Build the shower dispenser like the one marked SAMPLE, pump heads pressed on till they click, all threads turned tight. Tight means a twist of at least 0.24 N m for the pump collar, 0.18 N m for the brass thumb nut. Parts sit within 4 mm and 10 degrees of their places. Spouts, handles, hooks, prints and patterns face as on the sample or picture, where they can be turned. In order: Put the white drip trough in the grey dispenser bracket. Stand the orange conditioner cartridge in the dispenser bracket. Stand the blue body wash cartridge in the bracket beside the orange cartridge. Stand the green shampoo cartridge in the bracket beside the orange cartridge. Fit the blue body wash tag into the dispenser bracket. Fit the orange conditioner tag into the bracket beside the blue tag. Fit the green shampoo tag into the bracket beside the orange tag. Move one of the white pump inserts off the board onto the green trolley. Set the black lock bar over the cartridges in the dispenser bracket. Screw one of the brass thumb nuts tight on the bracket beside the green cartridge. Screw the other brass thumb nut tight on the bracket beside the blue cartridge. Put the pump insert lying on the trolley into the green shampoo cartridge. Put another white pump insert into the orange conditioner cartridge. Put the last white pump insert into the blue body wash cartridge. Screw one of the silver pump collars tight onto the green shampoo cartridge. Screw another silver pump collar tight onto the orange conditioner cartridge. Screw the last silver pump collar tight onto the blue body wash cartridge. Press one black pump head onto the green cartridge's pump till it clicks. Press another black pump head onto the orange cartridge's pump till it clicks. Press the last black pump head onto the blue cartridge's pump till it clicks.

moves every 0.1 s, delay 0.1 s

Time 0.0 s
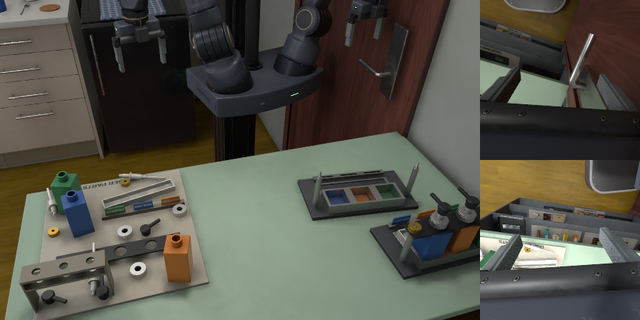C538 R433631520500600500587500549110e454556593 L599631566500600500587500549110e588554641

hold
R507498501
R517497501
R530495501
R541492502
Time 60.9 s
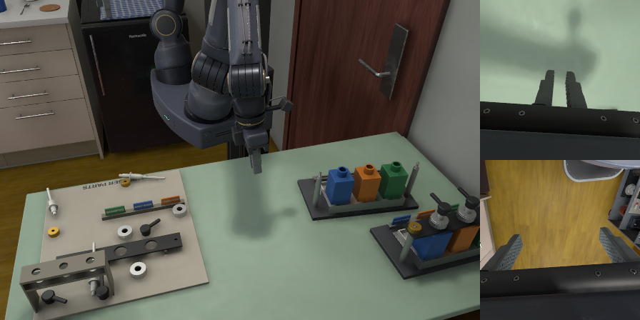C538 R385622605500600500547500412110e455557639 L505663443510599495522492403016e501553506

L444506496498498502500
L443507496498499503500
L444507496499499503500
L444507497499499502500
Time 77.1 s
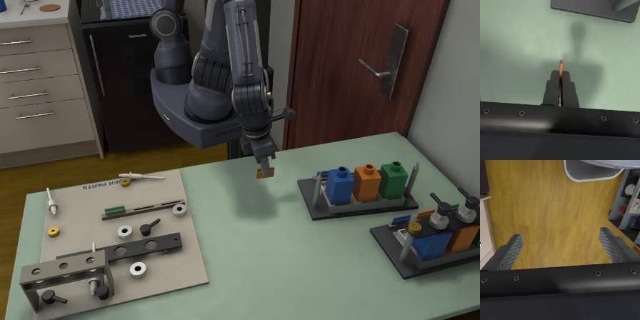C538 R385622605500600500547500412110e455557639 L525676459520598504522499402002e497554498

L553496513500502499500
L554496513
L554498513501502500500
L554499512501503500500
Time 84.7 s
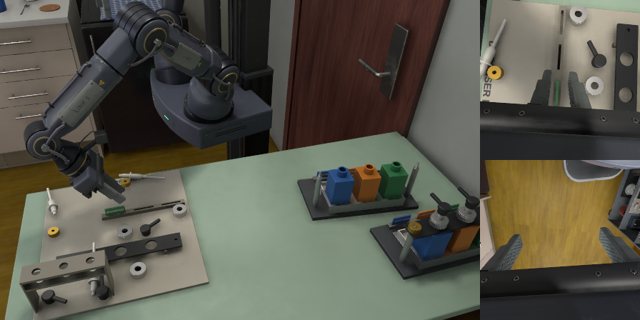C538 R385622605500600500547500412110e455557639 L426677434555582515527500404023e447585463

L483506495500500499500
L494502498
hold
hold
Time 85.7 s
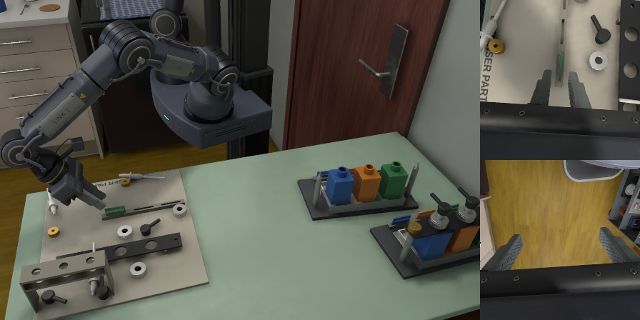C538 R385622605500600500547500412110e455557639 L418679432556582515527500404023e440592462

hold
L505505502499500501500
L510511503
L513515504
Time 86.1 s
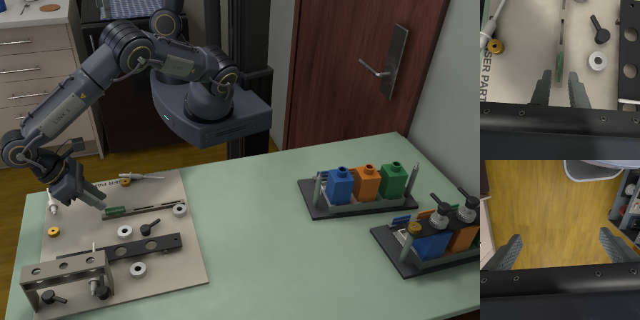C538 R385622605500600500547500412110e455557639 L418680432556582515527499404023e440592462

L512515503
L510513503
L508510503
L505505502
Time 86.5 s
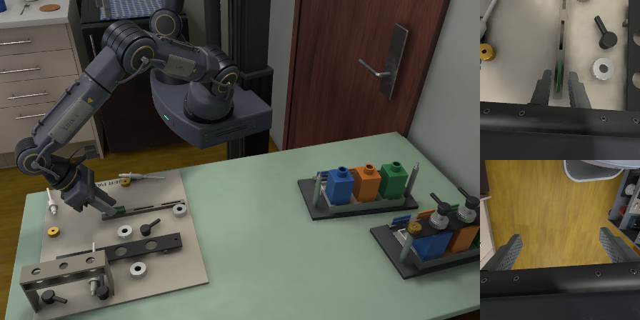C538 R385622605500600500547500412110e455557639 L423687433555582515527499404023e442592461

hold
hold
L500499501500500501476
hold
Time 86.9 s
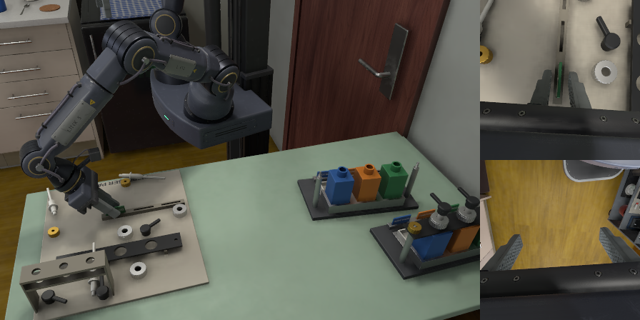C538 R385622605500600500547500412110e455557639 L424688433555582515527499404023e442592461

L500499500500500500500
hold
hold
L501499501
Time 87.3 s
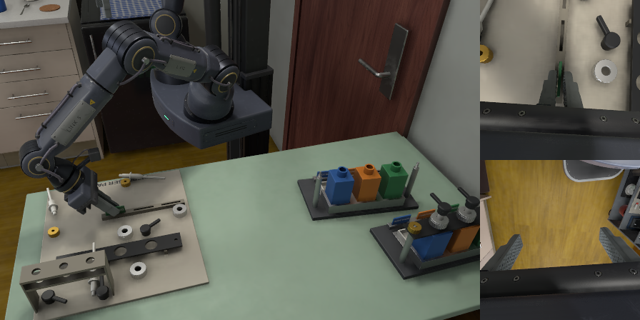C538 R385622605500600500547500412110e455557639 L424688433555582515527499404003e442592461

hold
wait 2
L501492501
L504484501
L515478504
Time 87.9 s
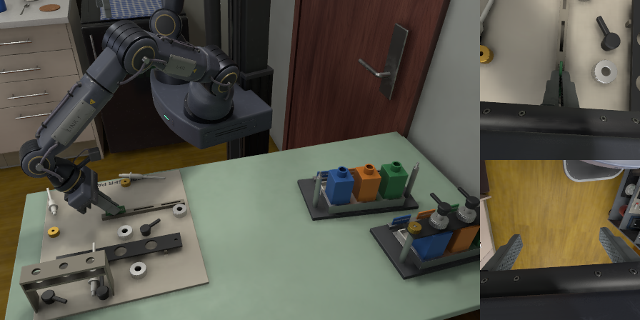C538 R385622605500600500547500412110e455557639 L424686433555582515527499404002e443590462

L529477508
L543479511500501500500
L552484513
L555490513500501500500
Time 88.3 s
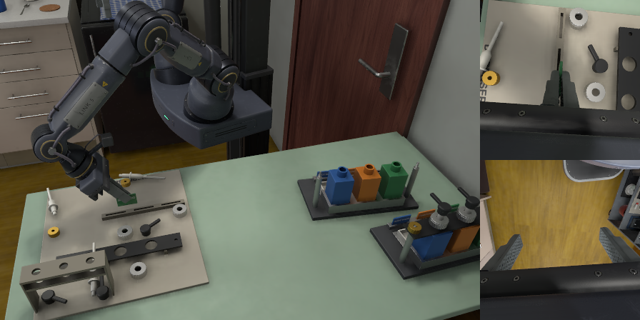C538 R385622605500600500547500412110e455557639 L438677437555583514526499403002e455577466

L555494513
L556496514501501499500
L556497514501501499500
L557498514500501500500
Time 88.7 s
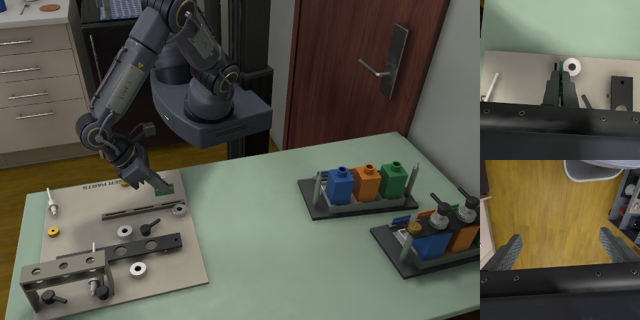C538 R385622605500600500547500412110e455557639 L458675441555582514525499403002e466570469

L557498514500501500500
L557498514500501500500
L555498514500501500500
L556498514500502500500
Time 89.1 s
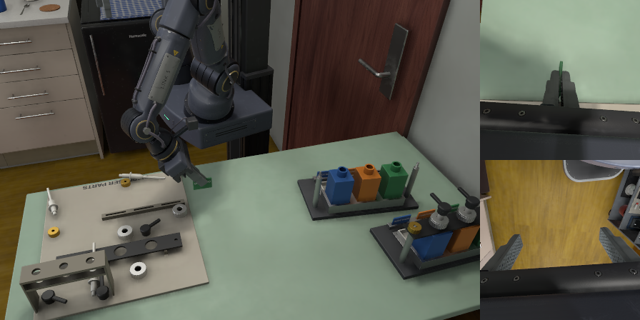C538 R385622605500600500547500412110e455557639 L485675448555582513523500403002e481562477

L555498514
L555498513
L555498514500501499500
L555498514
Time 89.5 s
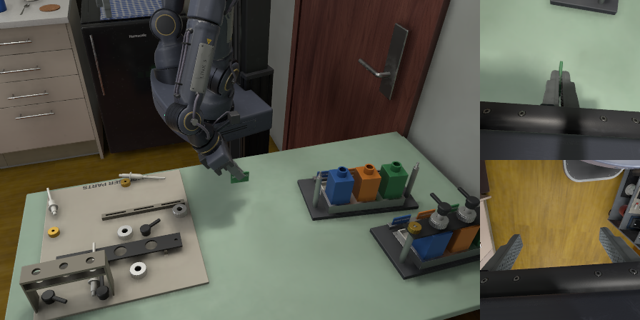C538 R385622605500600500547500412110e455557639 L508674453555583512522500402002e490558484

L556498514500501500500
L555498513500501500500
L555497513
L555497513499502499500
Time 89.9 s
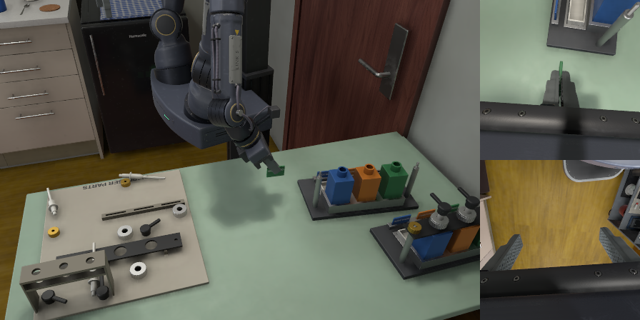C538 R385622605500600500547500412110e455557639 L532674459555582512520500402002e495557489

L556498513
L555498513
L556498513500501500500
L556498514
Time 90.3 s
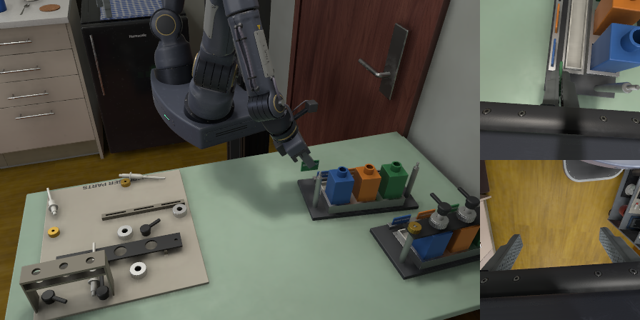C538 R385622605500600500547500412110e455557639 L555673464556582510518499402002e496558487

L555499513500502499500
L555501513
L556504513
L554510513500501500500
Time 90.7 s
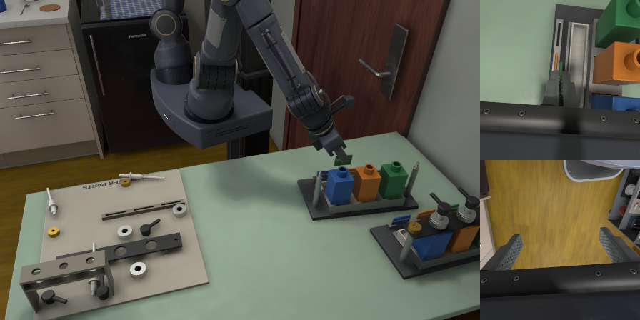C538 R385622605500600500547500412110e455557639 L578674470556582509517500401002e503564478

L547515512
L533517509500501500500
L518516505
L506510502
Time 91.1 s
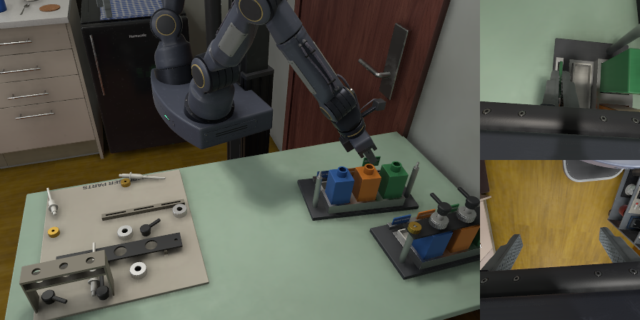C538 R385621605500600500547500412110e455557639 L596680474556582509516500401002e515571475

hold
hold
hold
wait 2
L498500500
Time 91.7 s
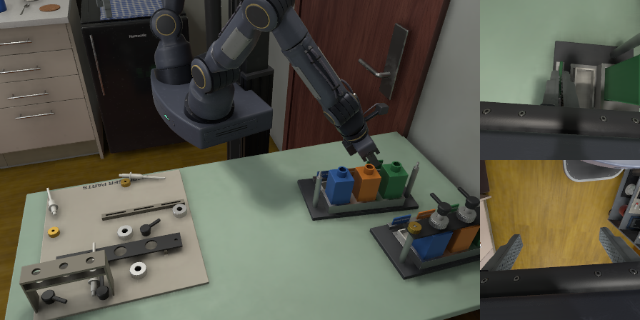C538 R385622605500600500547500412110e455557639 L596682474556582508515500401002e516572474

hold
hold
hold
L500500501
L500502501
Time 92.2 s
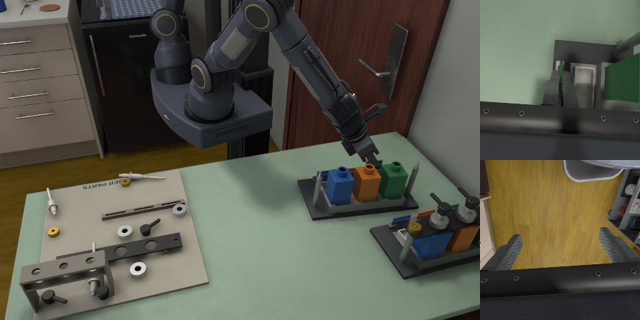C538 R385622605500600500547500412110e455557639 L596682474556582509515500401002e515572474

L499504501
L499505501
L500504501
L500504500
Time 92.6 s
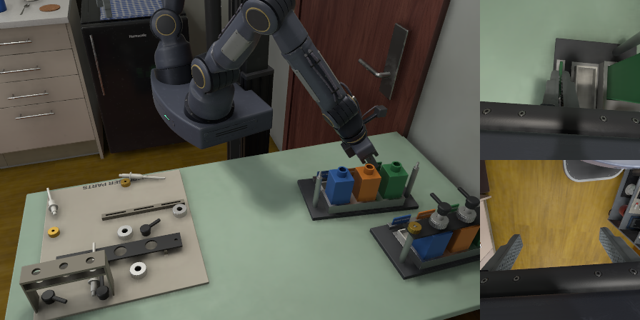C538 R385622605500600500547500412110e455557639 L596684474556582509516500401002e516573473

L500504500
L499505500
L499505500
L499505500
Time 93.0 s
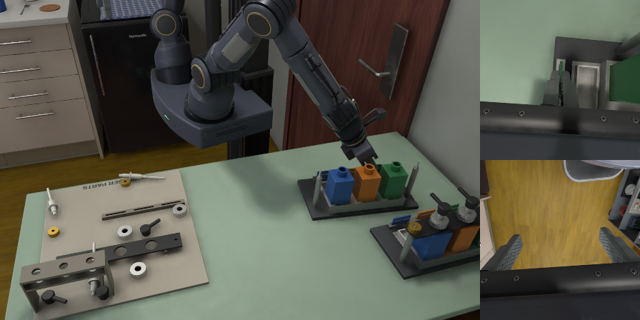C538 R385622605500600500547500412110e455557639 L596686474556582509515500401002e517575471

L499504501
hold
L499499501
hold
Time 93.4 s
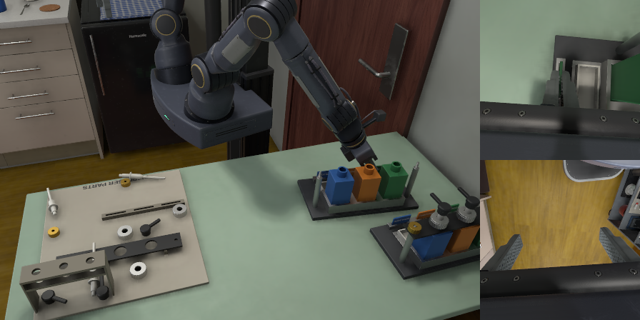C538 R385622605500600500547500412110e455557639 L596687474556582508515499401002e517576470

hold
hold
hold
hold
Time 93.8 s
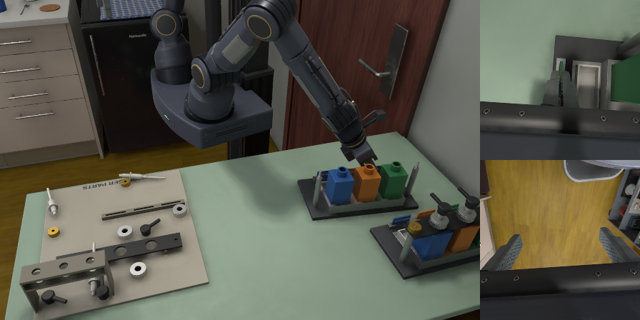C538 R385621605500600500547500412110e455557639 L596687474556582508515500401002e517576470

hold
hold
hold
hold
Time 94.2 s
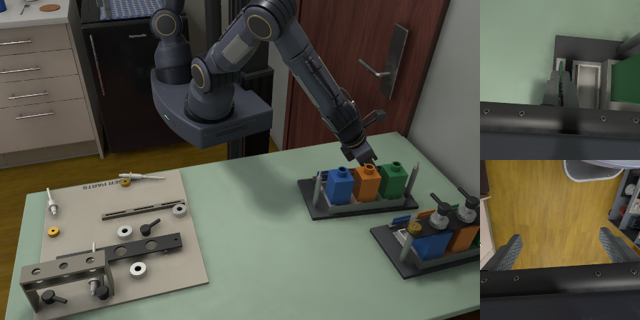C538 R385621605500600500547500412110e455557639 L596687474556582508515500401002e517576470

hold
hold
hold
hold
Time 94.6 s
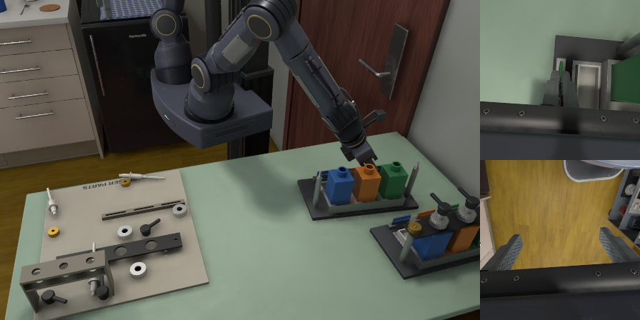C538 R385621605500600500547500412110e455557639 L596687474556582508516500401002e517576470

hold
hold
hold
hold
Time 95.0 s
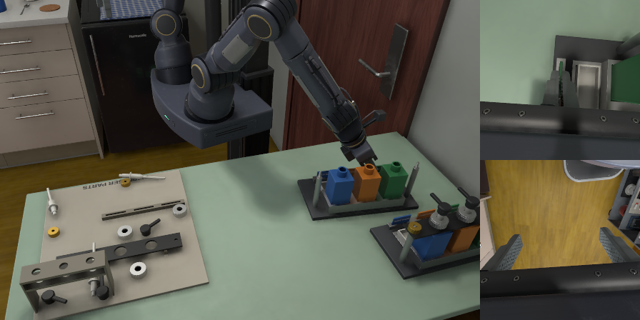C538 R385621605500600500547500412110e455557639 L596687474556582508515500401002e517576470

hold
hold
hold
hold
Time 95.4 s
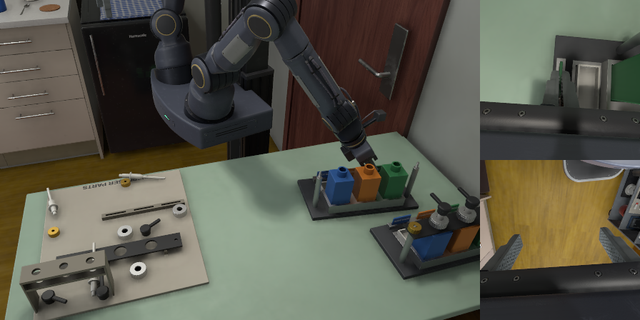C538 R385621605500600500547500412110e455557639 L596687474556582508515500401002e517576470

hold
hold
hold
L499499500500500500511
hold
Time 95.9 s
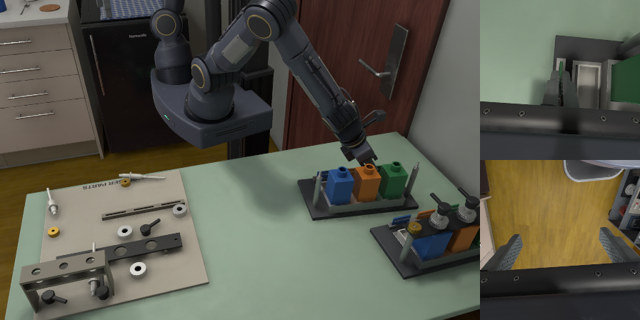C538 R385621605500600500547500412110e455557639 L596687474556582509516500401002e517576470

hold
hold
hold
hold
L499494501
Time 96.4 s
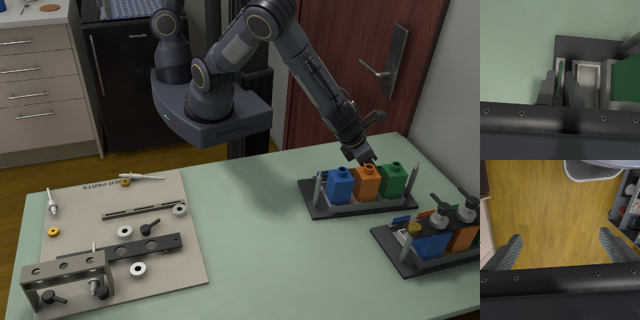C538 R385622605500600500547500412110e455557639 L596687474556582509515500401013e517576470

L499483501
L491472499499499500500
L477464495497496501500
L463464490495493502504
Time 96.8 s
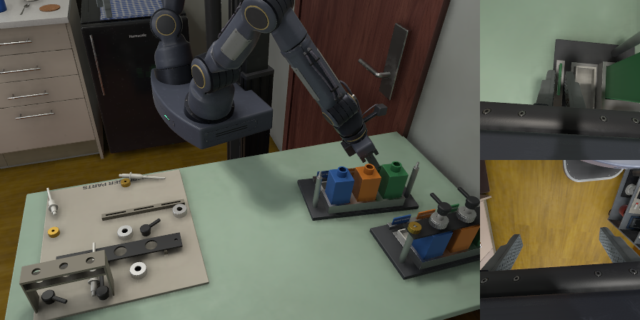C538 R385621605500600500547500412110e455557639 L595681474556582508516499401013e514571475

L455470487493490504500
L451478484492488504500
L449485481492488504500
L448491479492488504500
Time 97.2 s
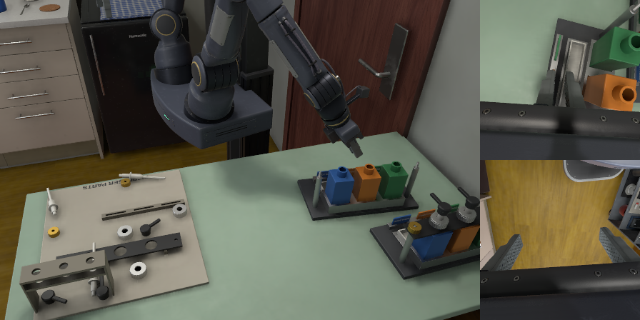C538 R385622605500600500547500412110e455557639 L577668469552585508529491405013e501559487

L447496478493487505500
L446500476493487505500
L448502476493487505500
L447502476493487505500
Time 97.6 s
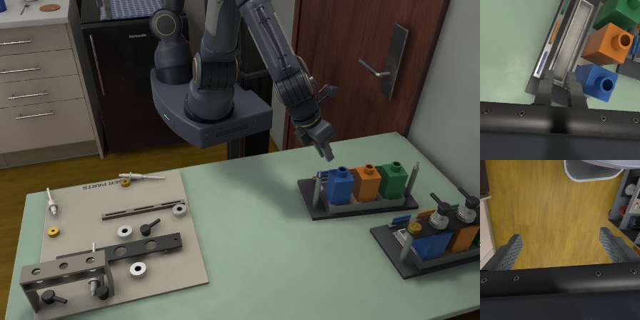C538 R385622605500600500547500412110e455557639 L555666459545589507546483413017e497555496

L448502477493487505500
L448502477494487505500
L448502477494487504500
L447502476494487505500
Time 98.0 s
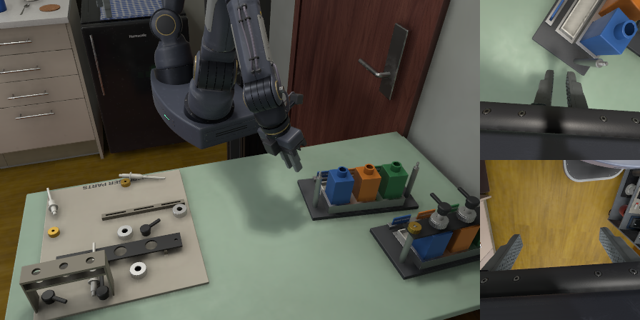C538 R385622605500600500547500412110e455557639 L531666448537593506565479427017e497555496

L447502476494487505500
L449502477494487505500
L446502476494486505500
L447502476495486505500
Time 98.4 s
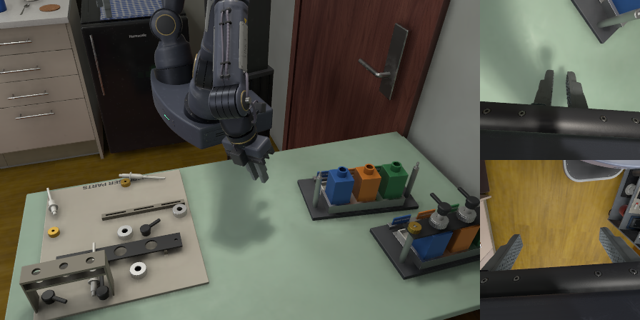C538 R385622605500600500547500412110e455557639 L509667438530595504579477443017e496557490

L448502476496486505500
L448502476496486505500
L448502477495486505500e493511478
L448501478496486505500
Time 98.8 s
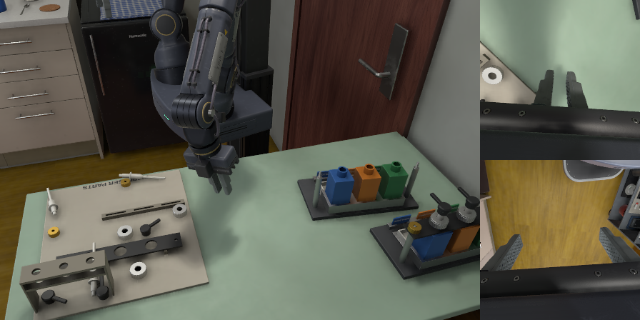C538 R385622605500600500547500412110e455557639 L486668428523597504590480461017e492561480

L449501477496486505500
L448501476496487505500
L448502477497487505500
L448501477497486506500
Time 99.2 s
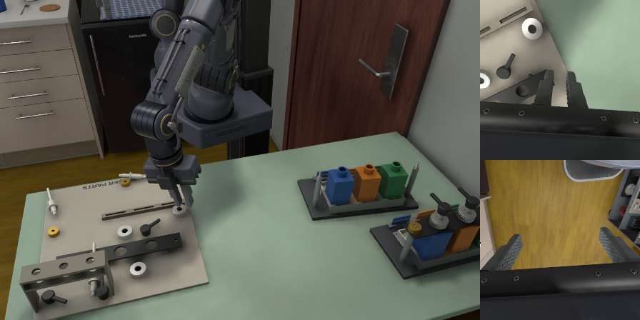C538 R385622605500600500547500412110e455557639 L464669418516599503597485481017e485567471

L448501477497486506500
L448502477497486505500
L449504478498486505500
L450507478498486506500
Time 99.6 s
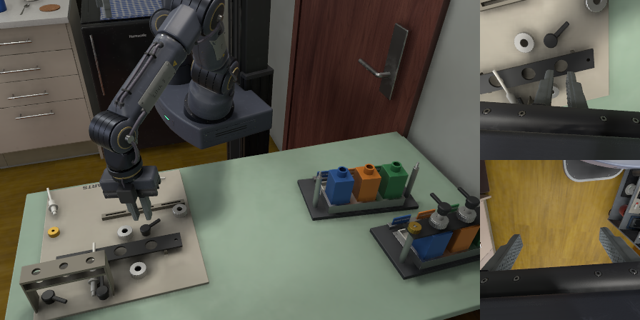C538 R385622605500600500547500412110e455557639 L445670409509600502600491500017e478572464

L451510478498487506500
L458513481498489504500
L469515487499493503500
L482512493499496502500
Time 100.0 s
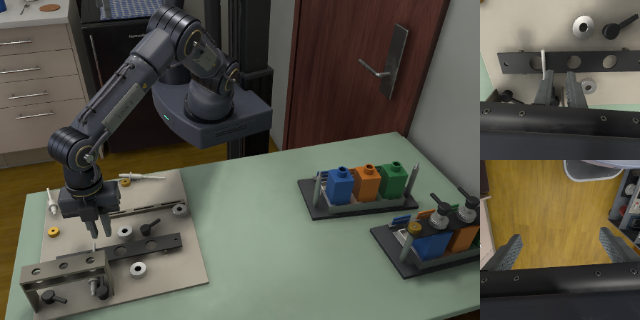C538 R385622605500600500547500412110e455557639 L423675399502600501598498520017e464585455

L494505497
L499500500
hold
hold
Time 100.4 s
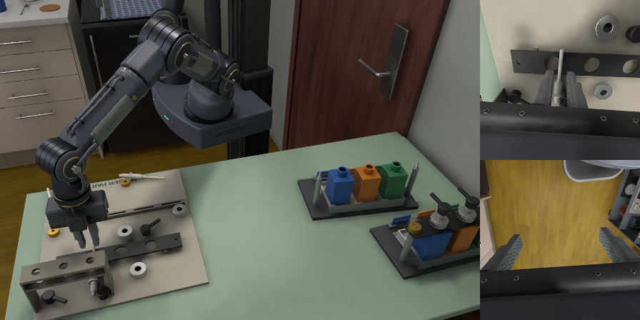C538 R385622605500600500547500412110e455557639 L419678398500600500598500522017e463587455

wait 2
L502498501
hold
L502499501
hold
